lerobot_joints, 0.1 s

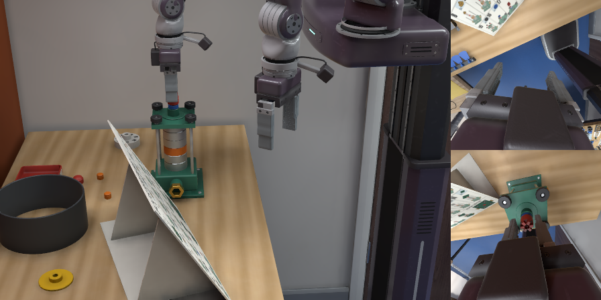R joints -18 45 29 78 1 27 19, 473 -50 260, 0 1 -100, -2 -100 -1, 38. L joints 35 12 42 119 -3 7 -67, 266 335 318, 0 0 -100, -57 -82 0, 94. Torso joints 944. Base. Camera 458 1505 855, -7 -90 -44, -100 8 -1
{"right_j1.pos": -18.4, "right_j2.pos": 45.3, "right_j3.pos": 29.3, "right_j4.pos": 77.7, "right_j5.pos": 0.7, "right_j6.pos": 27.2, "right_j7.pos": 18.8, "right_grip.pos": 40, "left_j1.pos": 35.1, "left_j2.pos": 12.5, "left_j3.pos": 41.7, "left_j4.pos": 119.0, "left_j5.pos": -2.5, "left_j6.pos": 6.7, "left_j7.pos": -67.5, "left_grip.pos": 100, "t1.pos": 943.8, "forward.pos": 0.0, "left.pos": 0.0, "turn_left.pos": 0.0}

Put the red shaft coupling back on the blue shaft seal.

{"right_j1.pos": -18.0, "right_j2.pos": 40.0, "right_j3.pos": 29.2, "right_j4.pos": 81.4, "right_j5.pos": 0.6, "right_j6.pos": 29.1, "right_j7.pos": 16.9, "right_grip.pos": 40, "left_j1.pos": 35.2, "left_j2.pos": 12.4, "left_j3.pos": 41.7, "left_j4.pos": 119.1, "left_j5.pos": -2.5, "left_j6.pos": 6.7, "left_j7.pos": -67.6, "left_grip.pos": 100, "t1.pos": 943.8, "forward.pos": 0.0, "left.pos": 0.0, "turn_left.pos": 0.0}
